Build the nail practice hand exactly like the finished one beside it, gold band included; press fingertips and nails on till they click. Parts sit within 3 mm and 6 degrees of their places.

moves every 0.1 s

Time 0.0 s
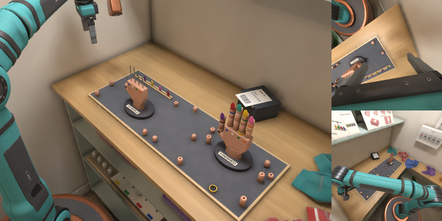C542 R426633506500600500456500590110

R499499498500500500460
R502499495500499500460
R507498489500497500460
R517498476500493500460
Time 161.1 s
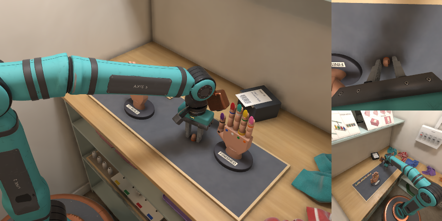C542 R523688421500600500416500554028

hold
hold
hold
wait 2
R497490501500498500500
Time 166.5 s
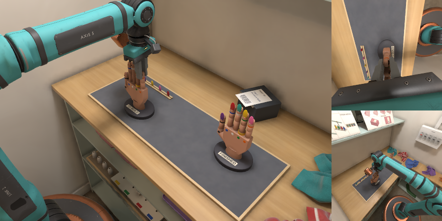C542 R478646456500600500441500420017

R499496500
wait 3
R499496499
R499497499500500500510
R499497499500500500509
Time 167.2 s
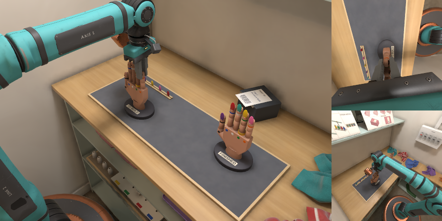C542 R478646456500600500441500420023

R499498499
hold
hold
hold
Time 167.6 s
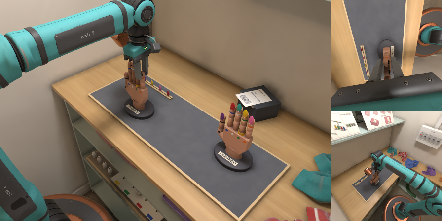C542 R478646456500600500441500420026

hold
R499490499
R500479500
R503465503
R507459510500501500500
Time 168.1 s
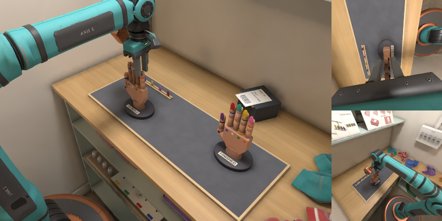C542 R479641456500600500441500420026

R516471524500502500500
R525492539500504500500
R528519553500505500500
R525538561500506500490
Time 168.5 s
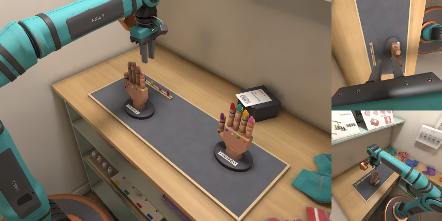C542 R485636467500600500438500422026

R515551563500507500500
R505559563501507500500
R492563562501506499500
R482564560501506499500
